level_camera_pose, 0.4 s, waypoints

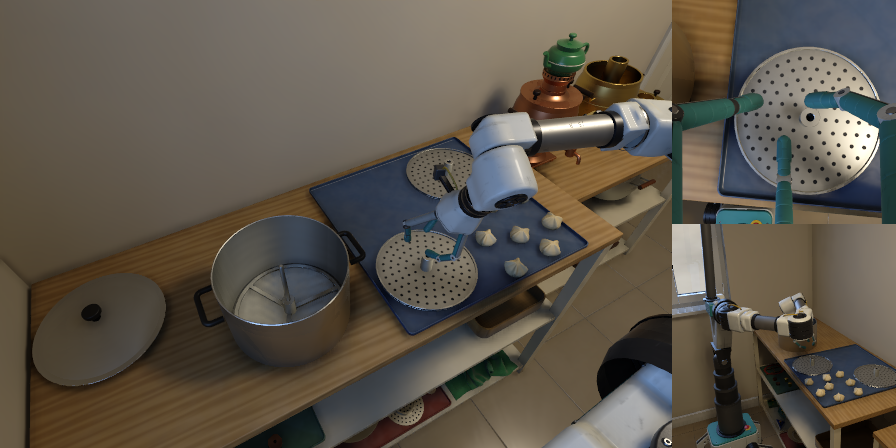R 160 665 579, -27 89 38, 96 26 7, 46, tips 0 -29 199, 26 14 199, -25 14 199. Base. Camera 799, -3 72 69, 100 4 0
R540666395473589538596526507046t500500500i500500500m500500500 B500500500

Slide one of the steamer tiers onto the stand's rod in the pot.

R548674397481592533598518505045i500501499 B500501500
